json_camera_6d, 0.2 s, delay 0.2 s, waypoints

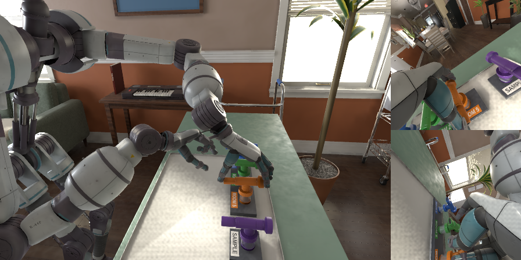R 48 103 831, 72 67 21, 47 -68 57, 34, tips 21 21 153, 21 96 155, 8 55 92. L 163 165 755, 6 91 42, -98 -3 20, 119, tips 22 20 150, 31 -128 153, 5 -127 154. Base. Camera 592, -3 -90 -43
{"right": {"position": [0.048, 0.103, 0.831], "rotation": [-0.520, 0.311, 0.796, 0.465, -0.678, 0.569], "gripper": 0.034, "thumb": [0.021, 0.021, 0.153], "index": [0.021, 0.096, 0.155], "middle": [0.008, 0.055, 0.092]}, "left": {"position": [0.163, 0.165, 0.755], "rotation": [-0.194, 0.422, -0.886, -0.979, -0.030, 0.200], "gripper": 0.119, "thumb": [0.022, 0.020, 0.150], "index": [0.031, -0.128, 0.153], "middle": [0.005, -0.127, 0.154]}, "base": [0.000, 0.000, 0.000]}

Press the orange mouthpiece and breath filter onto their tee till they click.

{"right": {"position": [0.048, 0.103, 0.830], "rotation": [-0.520, 0.309, 0.797, 0.469, -0.676, 0.568], "gripper": 0.034, "thumb": [0.021, 0.021, 0.153], "index": [0.021, 0.096, 0.155], "middle": [0.008, 0.055, 0.092]}, "left": {"position": [0.163, 0.168, 0.758], "rotation": [-0.195, 0.422, -0.885, -0.979, -0.033, 0.200], "gripper": 0.112, "thumb": [0.021, 0.000, 0.156], "index": [0.028, -0.121, 0.155], "middle": [0.007, -0.123, 0.155]}, "base": [0.000, 0.000, 0.000]}
